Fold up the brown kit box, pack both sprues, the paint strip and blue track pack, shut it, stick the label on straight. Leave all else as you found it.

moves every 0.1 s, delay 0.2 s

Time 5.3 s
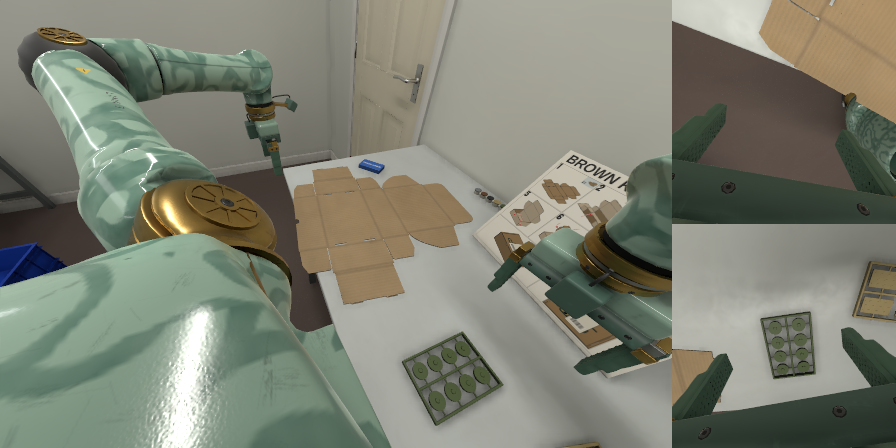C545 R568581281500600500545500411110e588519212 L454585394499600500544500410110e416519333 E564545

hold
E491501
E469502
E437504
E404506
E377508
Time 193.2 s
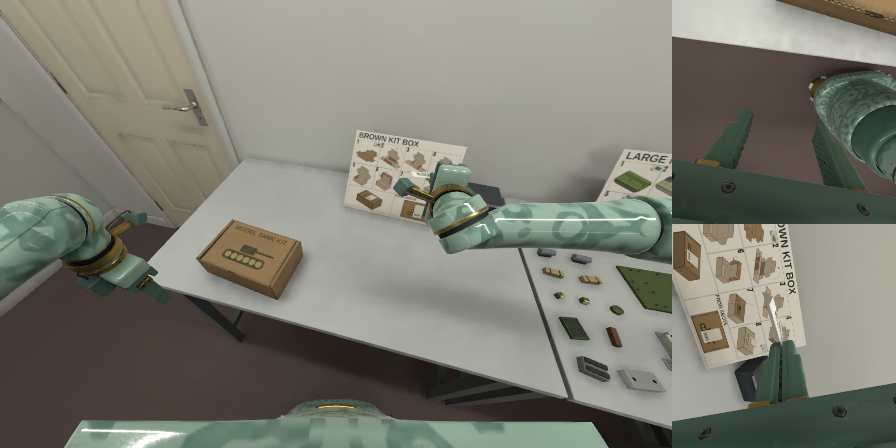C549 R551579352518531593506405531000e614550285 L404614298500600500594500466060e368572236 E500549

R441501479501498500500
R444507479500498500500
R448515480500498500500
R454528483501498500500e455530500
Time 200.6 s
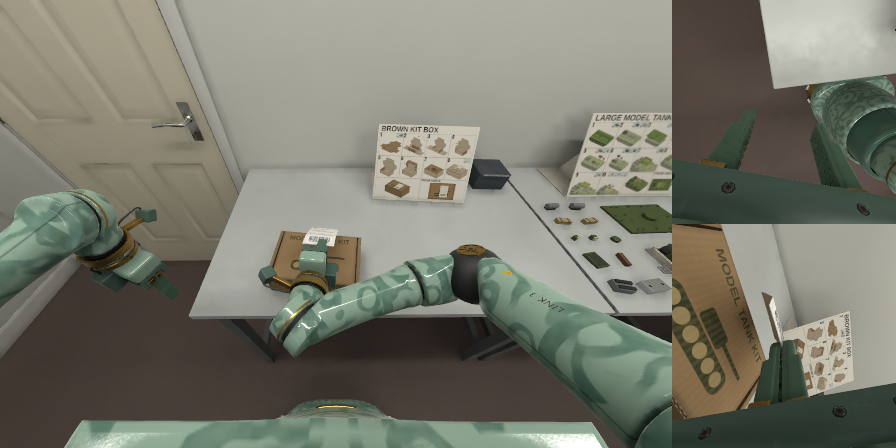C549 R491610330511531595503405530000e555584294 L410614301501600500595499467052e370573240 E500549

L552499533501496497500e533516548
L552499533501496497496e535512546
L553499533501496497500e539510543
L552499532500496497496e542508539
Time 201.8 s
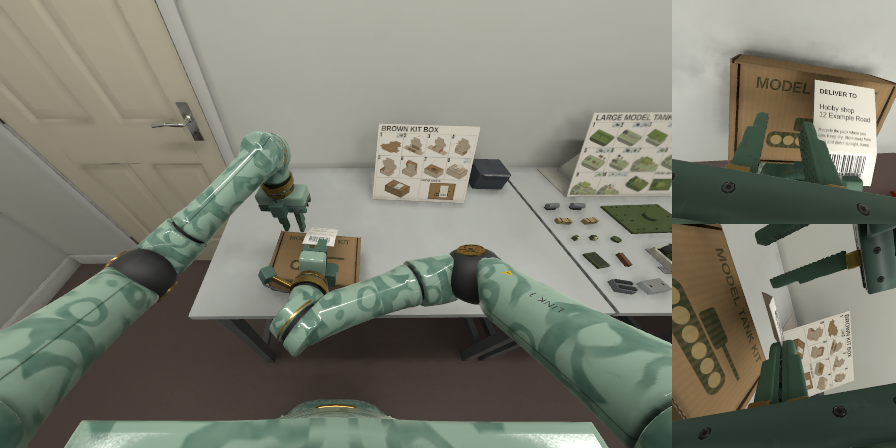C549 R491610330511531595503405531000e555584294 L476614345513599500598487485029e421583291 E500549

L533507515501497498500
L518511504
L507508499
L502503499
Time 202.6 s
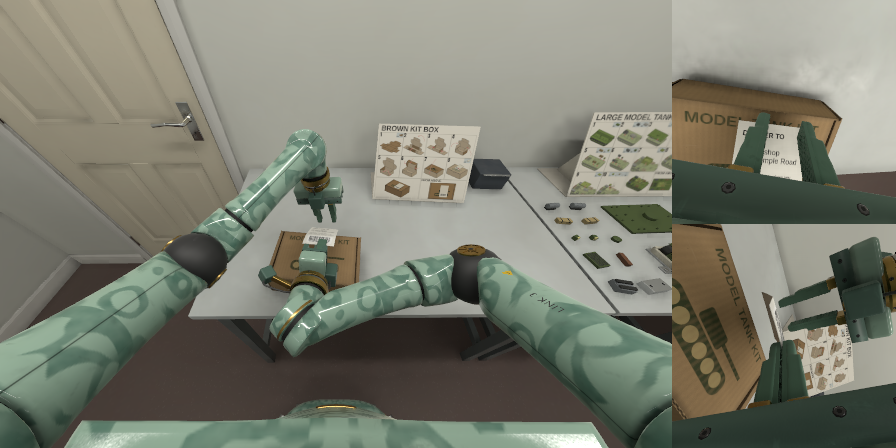C549 R491610330510531595503405531000e555584294 L493618354517598501598483489029e443579296 E500549

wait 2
R499499499
hold
R500500499
hold
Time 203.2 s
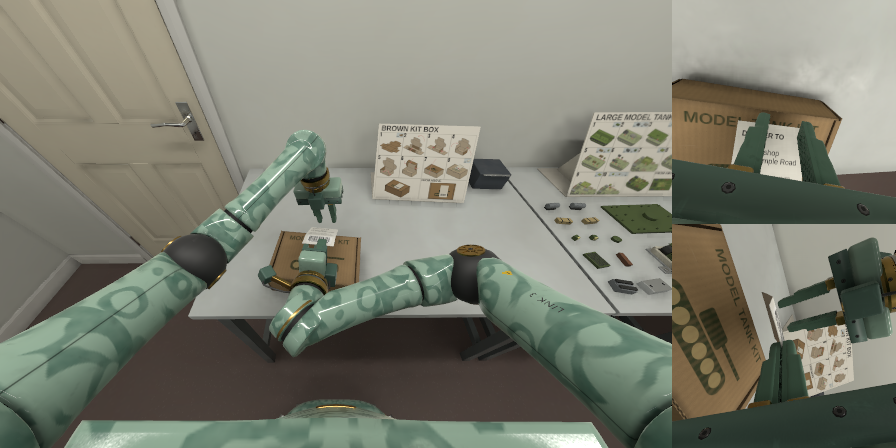C549 R491610330510531595503405531000e555584294 L493618354518598501598483489029e442580296 E500549

hold
R498508490500499500500 L500501497500499501500
R496516481 L500504493500499502500
R497518483500499500500 L499507491501500503500
R499517490 L499509491501500504500
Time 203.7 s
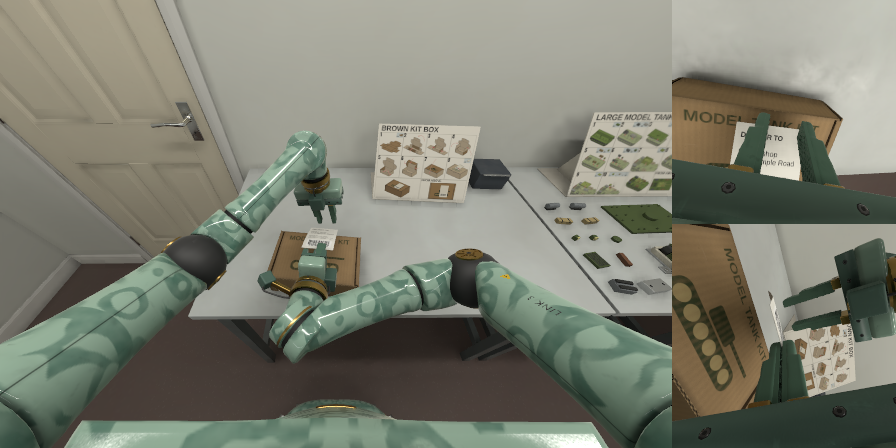C549 R491611328510531595503405531000e555585293 L493618353517599501598483490029e442580296 E500549

R500517494 L499511491500500505500
R500517495e496502497 L499513489500500507500
R500515495e496501498 L499513486501500507500
R499512496 L498513485501500506500
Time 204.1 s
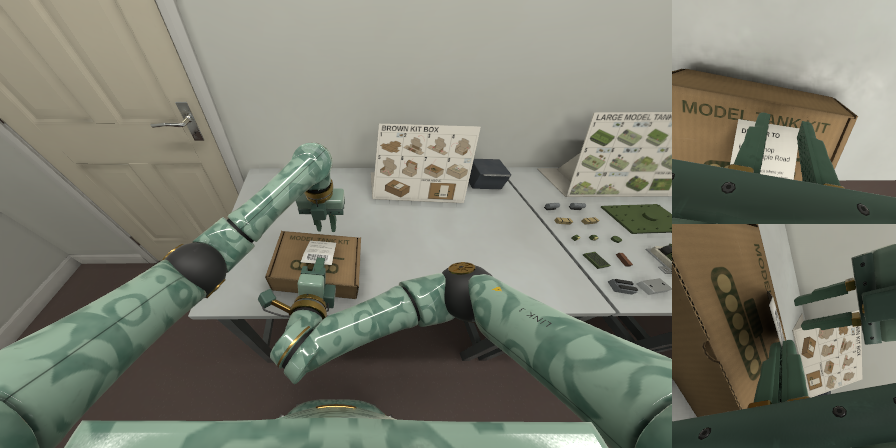C549 R490620323509531595503405531000e554590289 L493623349510599502599490490029e442583294 E500549

R499507498 L498512489501500505500
L499509493500500504500
R501500500 L500504496
hold
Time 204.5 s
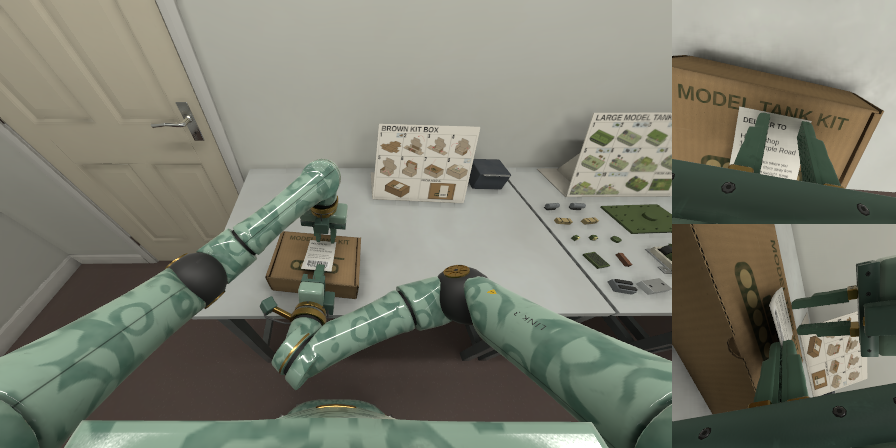C549 R489625322509531595503405531000e552591288 L492629344501600504600499490029e442587292 E500549

L500500500
L500500500
hold
R502499499
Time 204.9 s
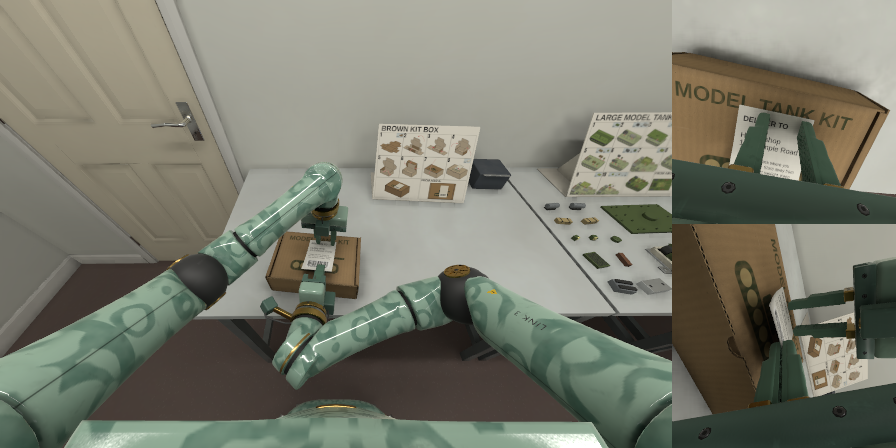C549 R490625322509531595503405531000e552591288 L492630343500600503600500490029e442587291 E500549

R504500499
R505500499
R505499499
L500501500
R501500500 L500504500
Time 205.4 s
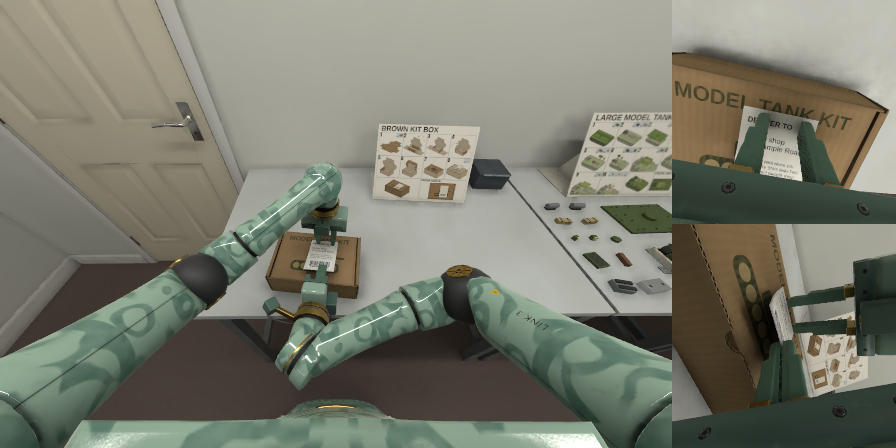C549 R491625321509531595503405531000e554591288 L492629343500600503599500490029e442587291 E500549

L500505500
L500505500
L500505500
L500499500
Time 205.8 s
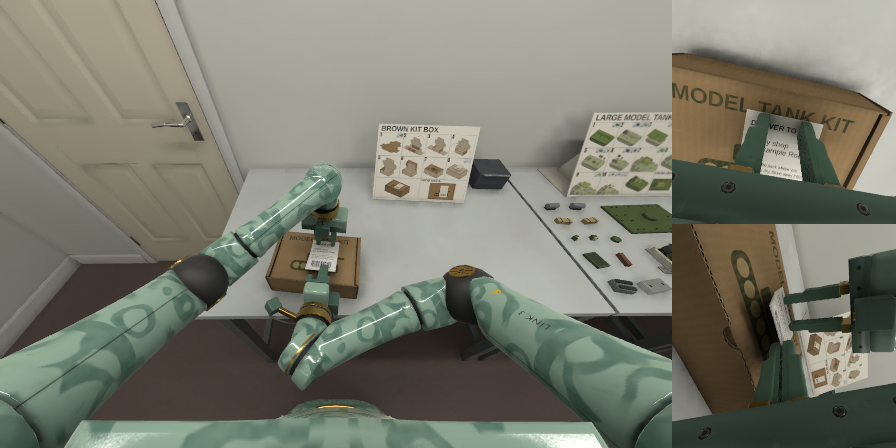C549 R492625321509531595503405531000e555591288 L492631343500600503599500490029e442587291 E500549

hold
hold
L500500499
hold
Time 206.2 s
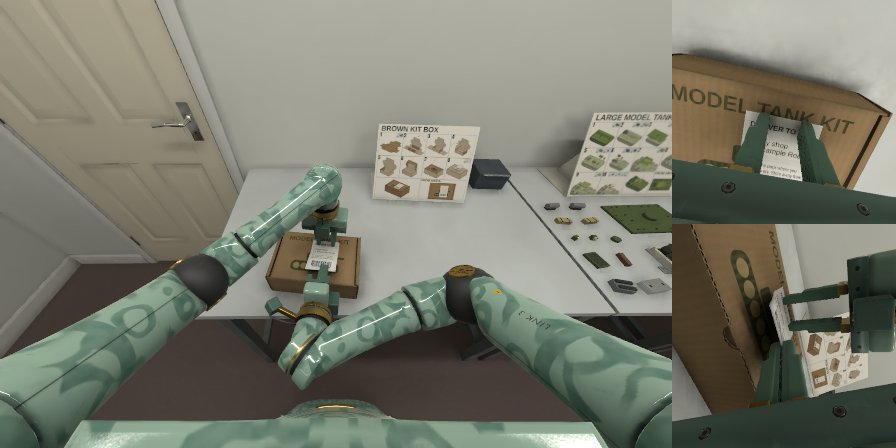C549 R492625321509531595503405531000e555591288 L492631343500600503599500490029e442587291 E500549

hold
R500500500500500500514 L498502500
L498504500
hold
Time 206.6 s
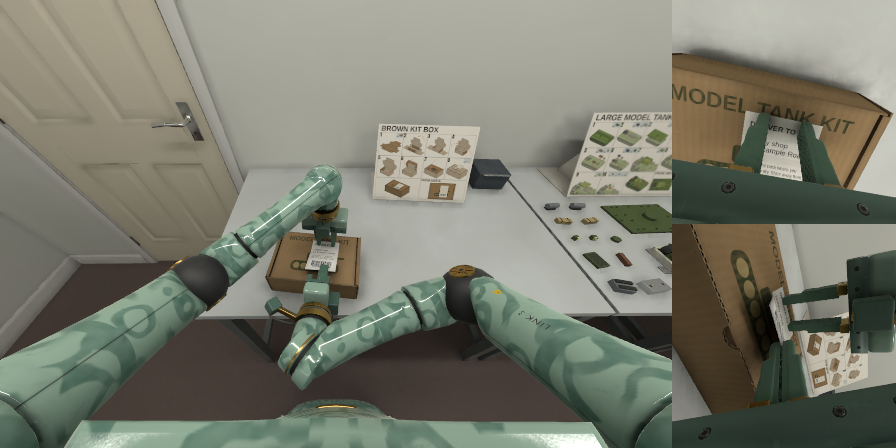C549 R492625321509531595503405531000e554591288 L492631343500600503599500490029e442587291 E500549

R500499499
R499499493502500500500
R499500487504500500500
R498500484505500499500
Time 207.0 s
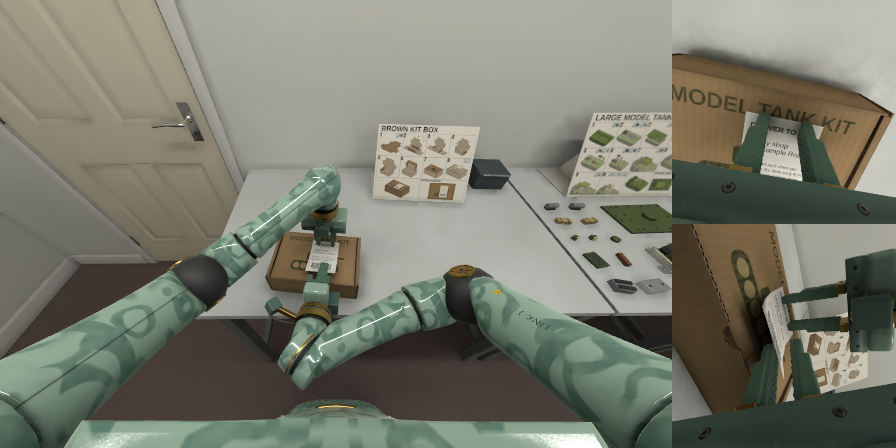C549 R492625321509531595503405531014e554591289 L492631344501600503599499490029e442588291 E500549

R500499485504500499503
R513499492e516512488
R529499499501500500503
R537499502500500500500 L499498499
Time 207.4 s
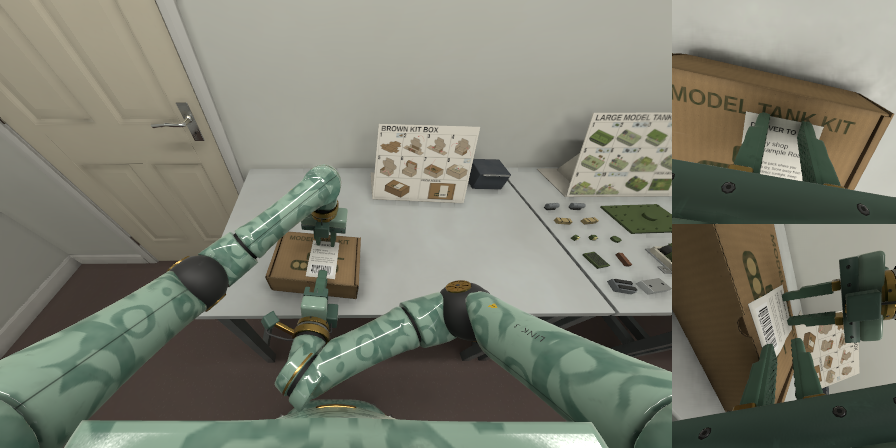C549 R491625316509526596502403525016e554597283 L492631344501600503599499490029e442588291 E500549

R539499504499500500504 L498494498
R539499503498500500500 L498494492
R539499501495501501509e537486505 L499498486
R535498500487501502500 L499505488
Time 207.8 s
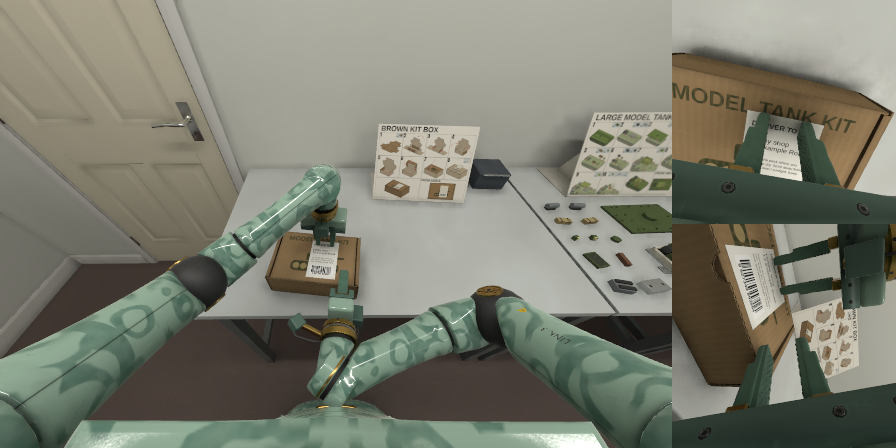C549 R506625316509526596502403526024e569597282 L492630343500600503599500490029e441587291 E500549

R531499498479501502510 L499509494
R529498490473501502500e536476503 L500506498
R527498482470500503510e536474501
R524500485469500503500e534470502 L500499498
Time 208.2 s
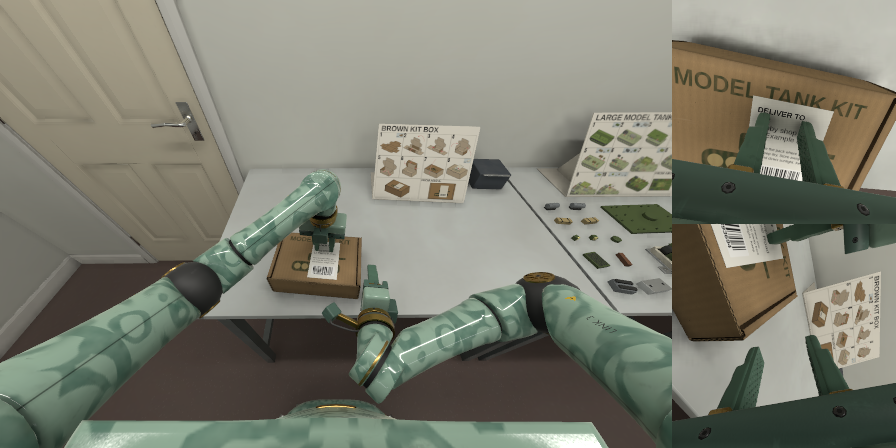C549 R522624316508543590504410543043e586589285 L491631339500600504600500490029e439590289 E500549

R522501492470500503507e532466502 L500495497
R522497492473501503500 L499494492
R520493489478501503500 L498498486
R512494491487500502500 L498504488
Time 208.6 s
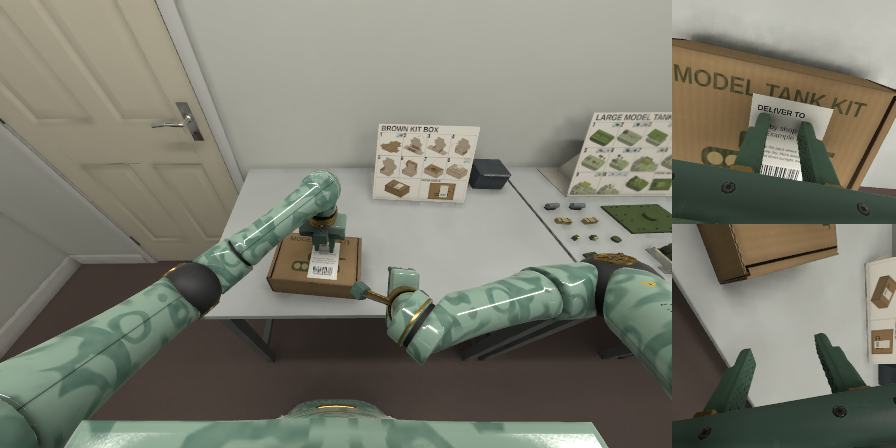C549 R532624310506575566507434575060e601575286 L491631338500600503600500490029e439590289 E500549

R504497497 L500509494
L500507498
L500503499
L500499499
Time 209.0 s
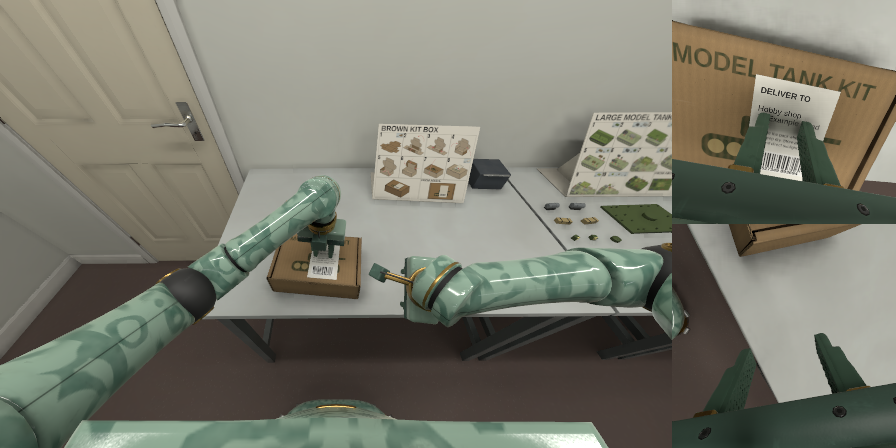C549 R539622307503590544509456589060e609568284 L491631334500600504600500490029e437592287 E500549

L499495497
L499494491
L498498486
L498505489
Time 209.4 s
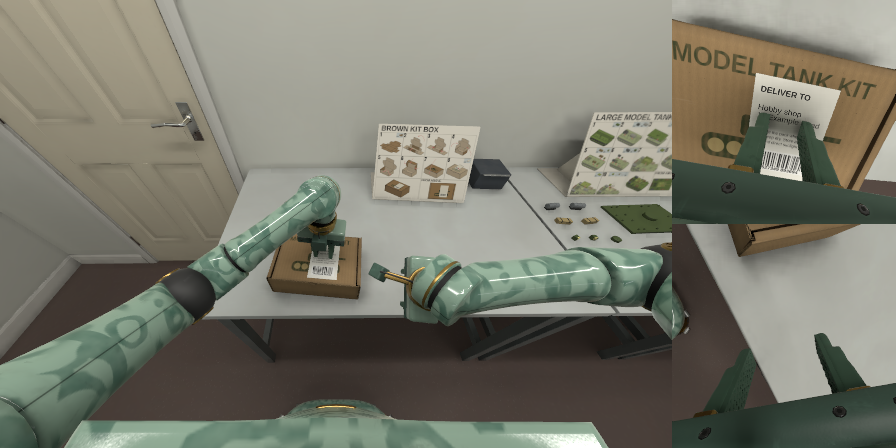C549 R539622307504590544509456589060e609568284 L491631333500600503599500490029e436592287 E500549

L499509495
L500506498
Le503504496
L500499498
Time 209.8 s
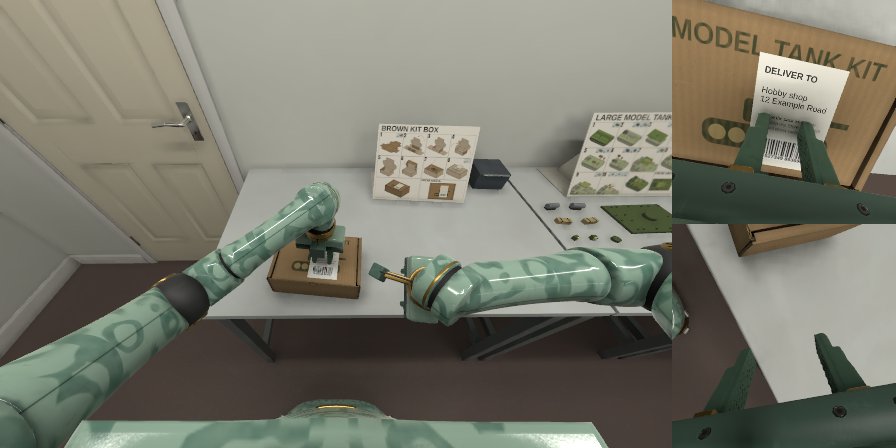C549 R539622307504590544509456589060e609568284 L490632329500600504600500490029e434593286 E500549

L500495497
L499494492
L498498486
L499505488
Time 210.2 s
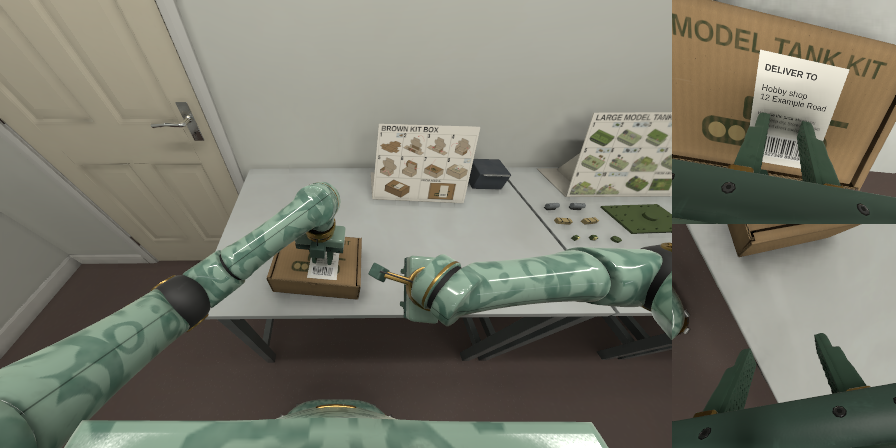C549 R538622307504590544509456589060e609568284 L490631329500600503600500490029e434594285 E500549

L500509494
L500506498
hold
L500499499
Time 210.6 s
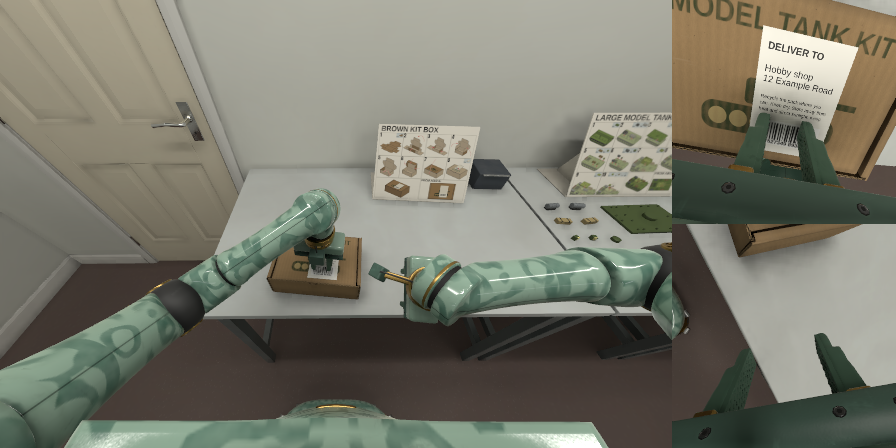C549 R539622307504590544509456589060e609568284 L490632325500600504600500490029e432595284 E500549

L500495497
L499494491
L498498486
L498505489e497507492
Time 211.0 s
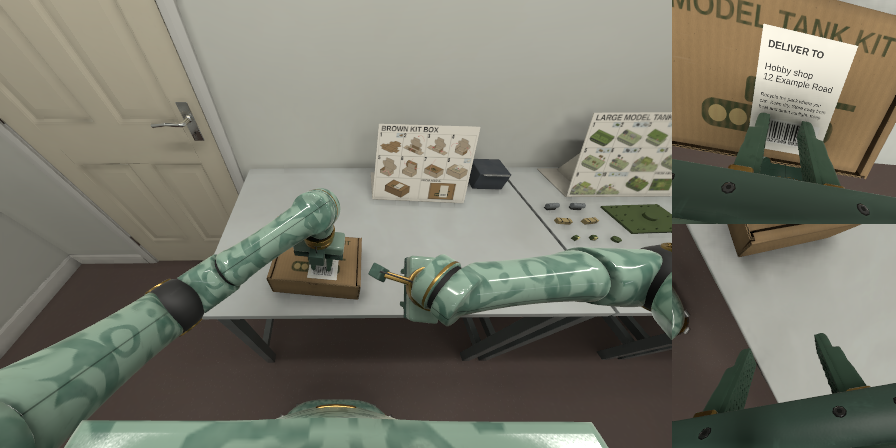C549 R539622307504590544509456589060e609568284 L490631324500600503600500490029e432595284 E500549

L499509495
L500507498
hold
hold
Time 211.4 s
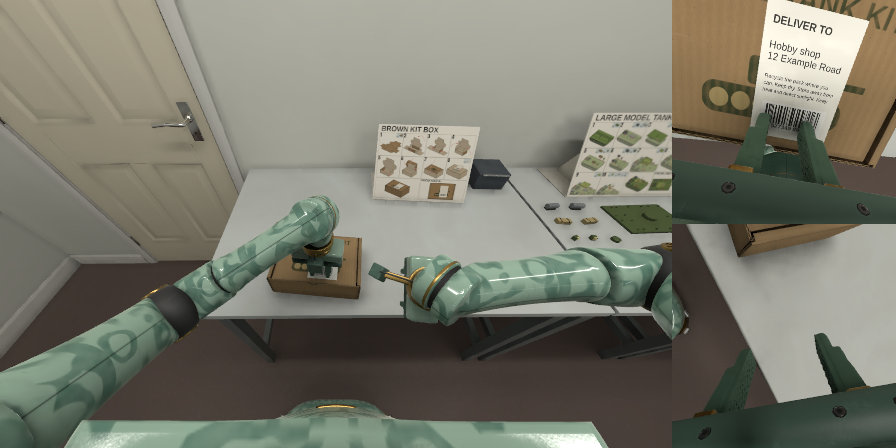C549 R539622307504590544509456589060e609568284 L489632320501600504600500490029e430597282 E500549

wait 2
L500490499499501497500
L498477499499501493503
L487472498500500492500e472486507
L473476493499499494510e460484503
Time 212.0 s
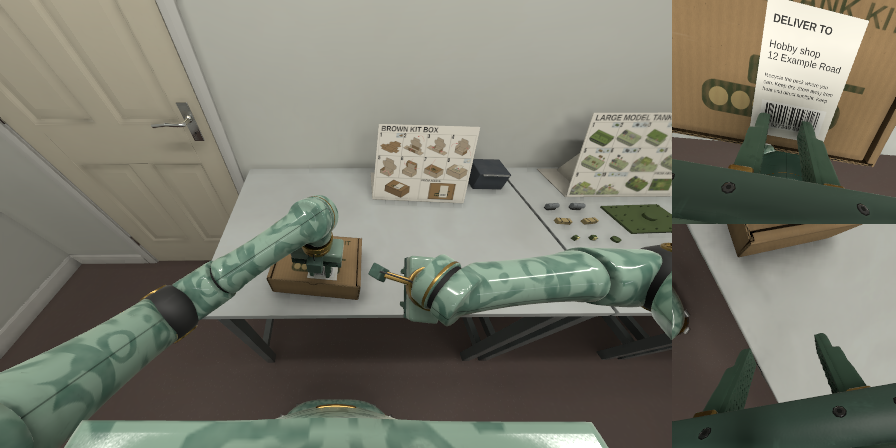C549 R538622307504590544509456589060e609568284 L489631320503600503599498490029e429596282 E500549

L456483490499500497500e452488493
L445490488499500499508e449492482
L441493487e449492475
L440493486499500500507e449489471
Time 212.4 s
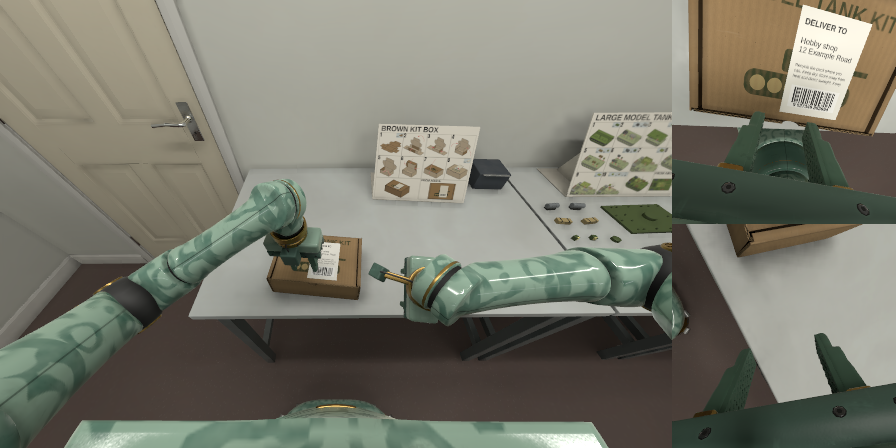C549 R539622307503590544509456589060e609568284 L478620317512599503599489489039e413591282 E500549

L440493486e452488467
L441494487499500500506e456486464
L447494488e463485466
L456495490e472486471
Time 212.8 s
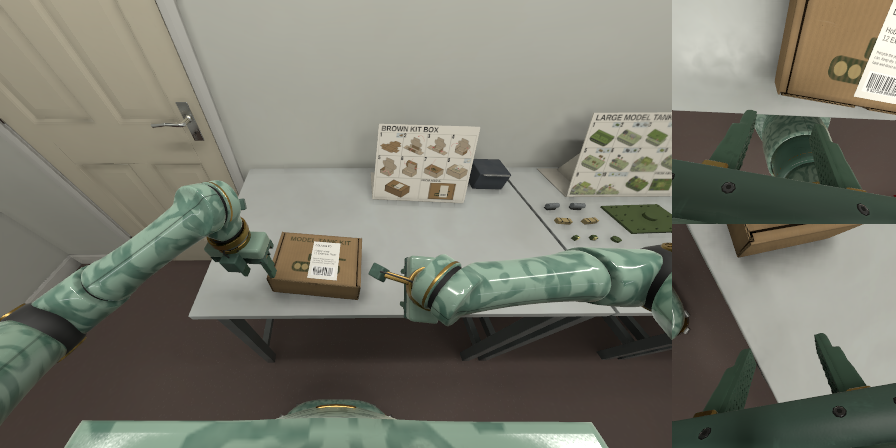C549 R539622307504590544509456589060e609568284 L452617311512599503599488489054e391587269 E500549

L475497494
hold
hold
hold
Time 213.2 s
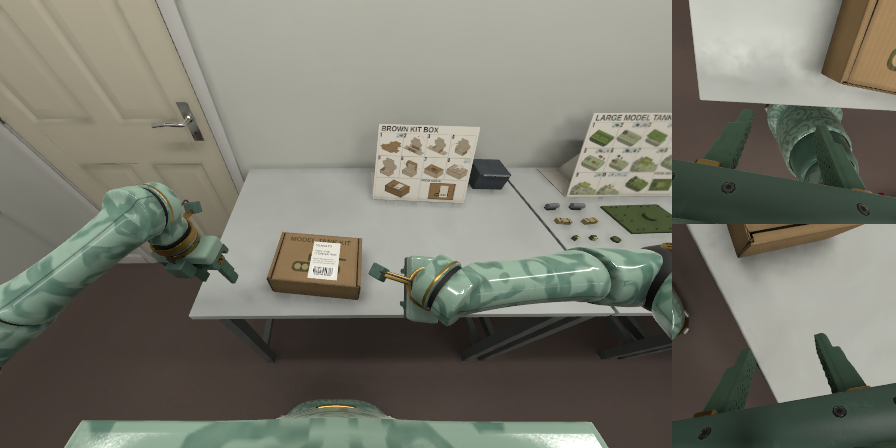C549 R539622307504590544509456589060e609568284 L435615307512599503599488489060e380582257 E500549

hold
hold
hold
hold
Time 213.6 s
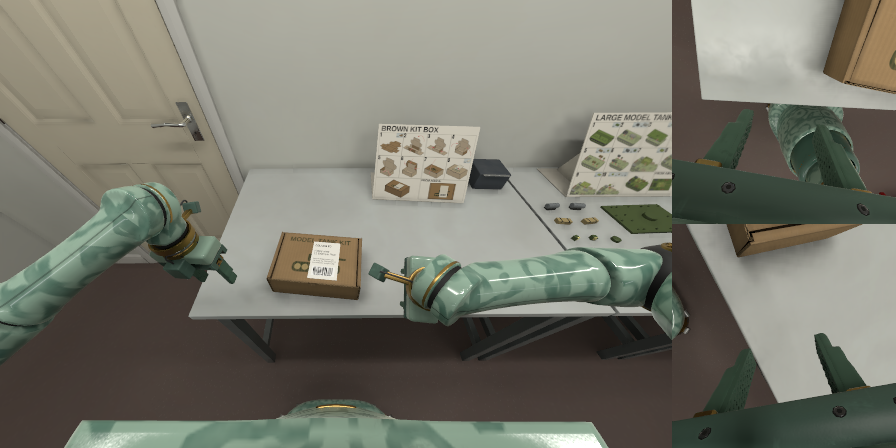C549 R539622307504590544509456589060e609568284 L434615307512599502599489489060e379582257 E500549

hold
hold
hold
hold
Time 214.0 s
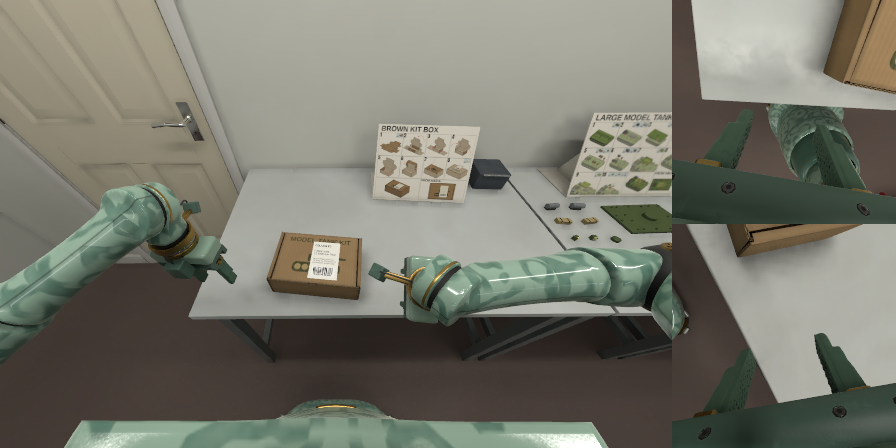C549 R539622307504590544509456589060e609568284 L434615307512599502599489489060e379582257 E500549

hold
hold
hold
hold
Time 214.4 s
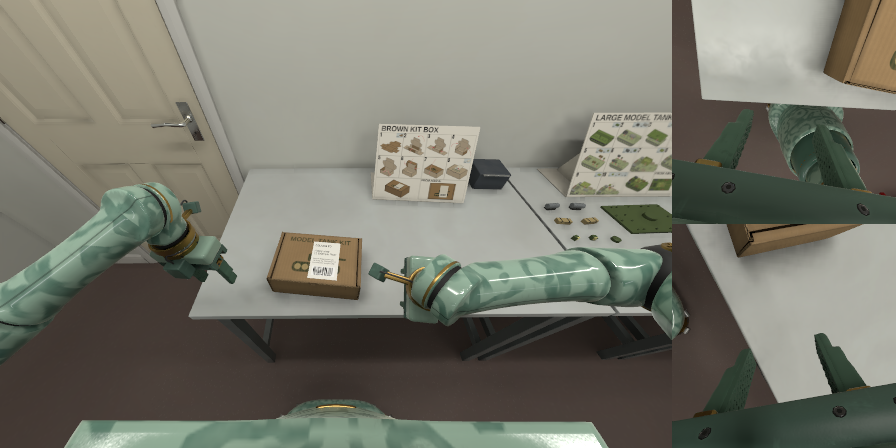C549 R539622307504590544509456589060e609568284 L434615307512599502599489489060e379582257 E500549

done
